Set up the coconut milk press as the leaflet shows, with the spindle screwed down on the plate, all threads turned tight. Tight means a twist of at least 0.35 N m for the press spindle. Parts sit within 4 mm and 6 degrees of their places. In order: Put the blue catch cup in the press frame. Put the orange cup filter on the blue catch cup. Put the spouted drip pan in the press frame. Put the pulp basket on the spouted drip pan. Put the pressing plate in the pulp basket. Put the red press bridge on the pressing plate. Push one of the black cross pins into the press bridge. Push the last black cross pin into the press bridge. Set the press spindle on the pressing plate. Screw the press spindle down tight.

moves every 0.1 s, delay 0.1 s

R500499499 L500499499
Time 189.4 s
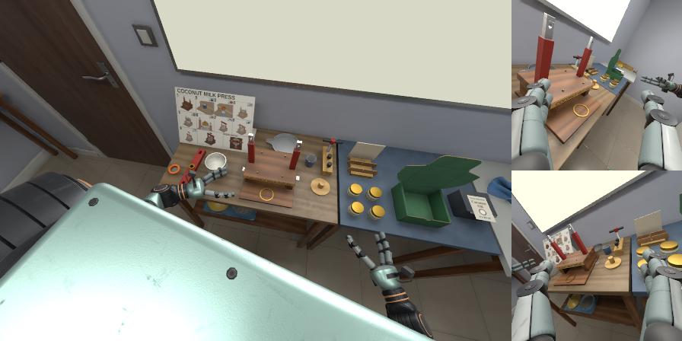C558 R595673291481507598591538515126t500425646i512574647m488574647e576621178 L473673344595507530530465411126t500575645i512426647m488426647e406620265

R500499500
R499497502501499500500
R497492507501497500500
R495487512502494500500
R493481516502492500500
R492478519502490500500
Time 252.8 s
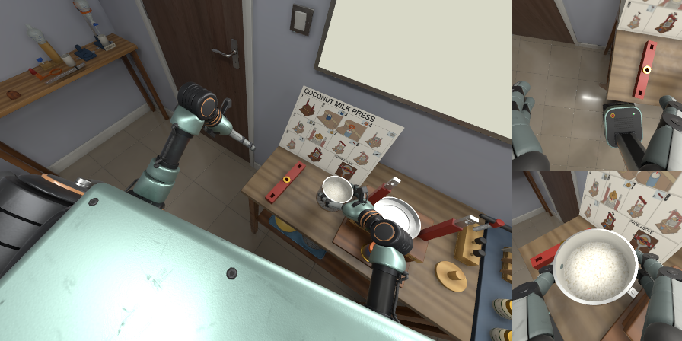C559 R575661326483558580598500521098t500441646i512556647m488555647e553633209 L479637369521593531586498449126t500595632i512406634m488406634e428624295

R526477460501519500500
R526482460500518500500
R526486464500517500500
R525489468501516500500
R526490473501516500500
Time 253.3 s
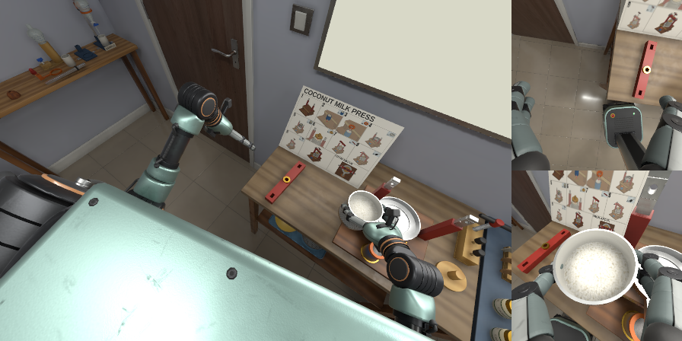C558 R591651306511557581599500486098t500441646i512556647m488555647e560626183 L479637369521593531586498449126t500595632i512406634m488406634e428624295

R528491479501516499500
R531492486500516499500
R534494491500516500500
R541496500500517500500
R547498509501518500500
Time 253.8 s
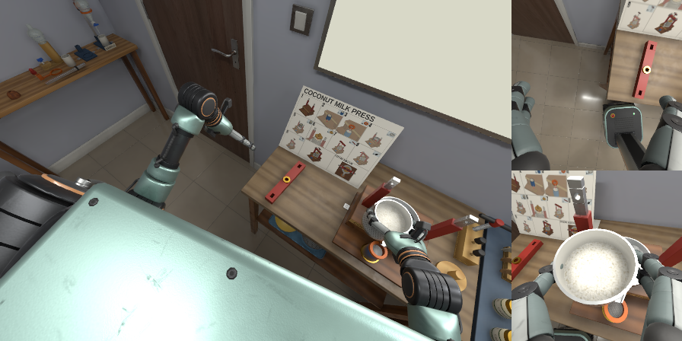C558 R606649300531557576593500462098t500441646i512556647m488555647e569622177 L479637369521593531586498449126t500595632i512406634m488406634e428624295

R544499517501515499500
R538502519500512499500
R526510516500509500500
R515517510500506500500
R506518504
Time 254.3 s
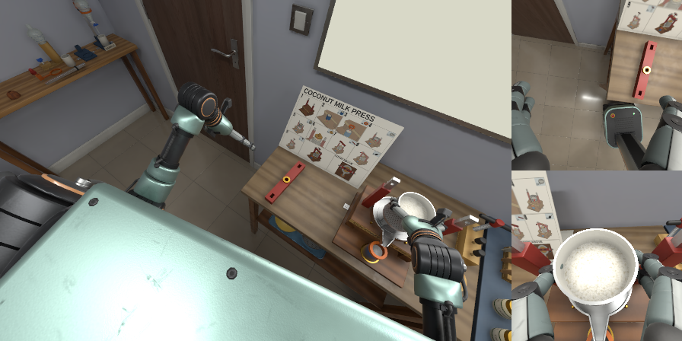C559 R626653308548557567581500442098t500441646i512556647m488555647e575628192 L479637369521593531586498449126t500595632i512406634m488406634e428624295

R501514500
R499507498
hold
hold
hold
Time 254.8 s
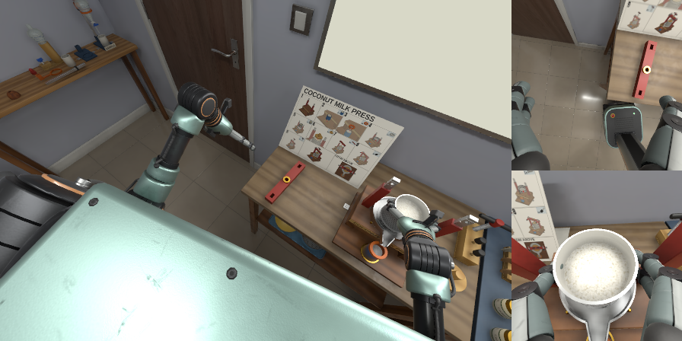C558 R627658308548557567581500442098t500441646i512556647m488555647e574628193 L479637369521593531586498449126t500595632i512406634m488406634e428624295

hold
hold
R499497499
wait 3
R499499499
R498501499
R498504499
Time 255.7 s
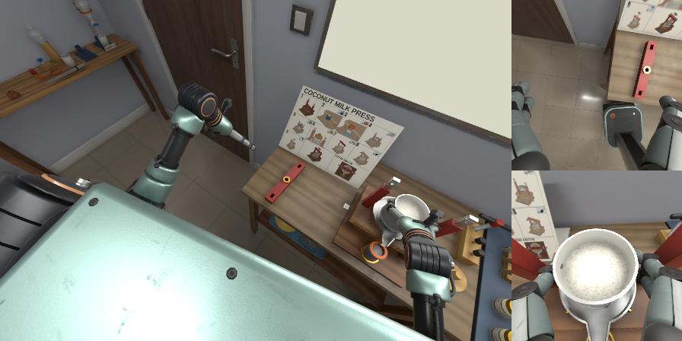C558 R627658308548557567581500442098t500441646i512556647m488555647e574628193 L479637369521593531586498449126t500595632i512406634m488406634e428624295

R499505499
R499504499
R499503499
R499502499t500528500
hold
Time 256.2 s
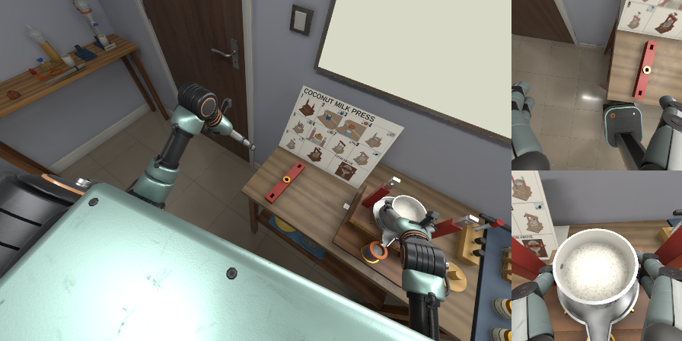C558 R626661309548556567581500442098t500441646i512556647m488555647e572629194 L479637369521593531586498449126t500595632i512406634m488406634e428624295

hold
Rt500514501i500488501m500488501
R500498499t500501500i500500501m500500501
Rt500499500i500502500m500502500
Rt500498500i500502500m500502500
Rt500497500i500503500m500503500
R499498498t500493500i500507500m500508500
R498495496t500493500i500508500m500509500
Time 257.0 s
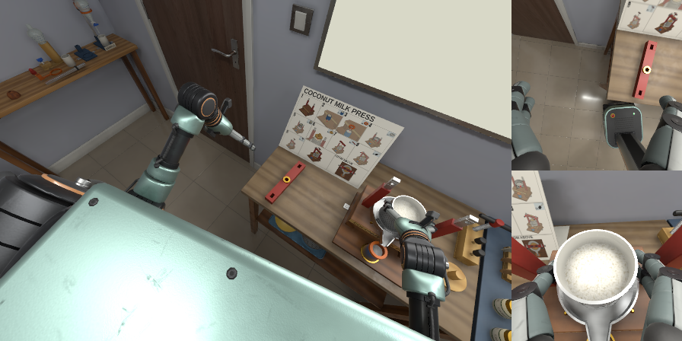C558 R626661309548556567581500442106t500437646i512560647m488559647e572629194 L479637369521593531586498449126t500595632i512406634m488406634e428624295

R496489494t500496500
R493481490
R491475488
R492478489
R495484492
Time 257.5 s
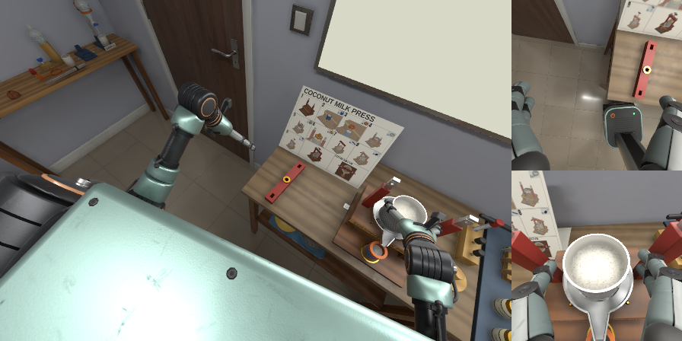C558 R624654305548556567581500442119t500431646i512567647m488567647e573627190 L479637369521593531586498449126t500595632i512406634m488406634e428624295

R497492495
R499496498
hold
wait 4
R501500499
hold
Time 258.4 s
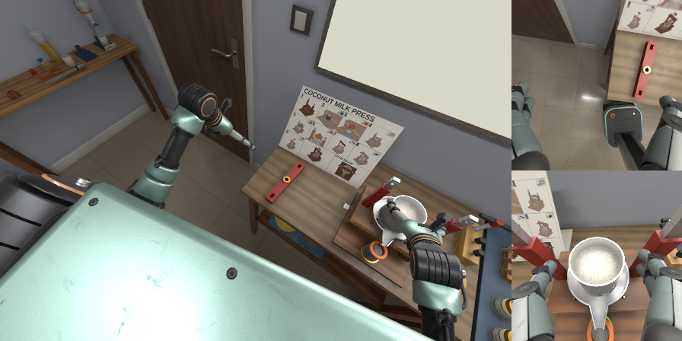C558 R623650304548556567581500442119t500431646i512567647m488567647e575626188 L479637369521593531586498449126t500595632i512406634m488406634e428624295

hold
hold
R498500493499501500500t500509500i500492500m500492500
R497502485498502500500t500512500i500489500m500488500
R497505471497503501500t500511500i500489500m500489500
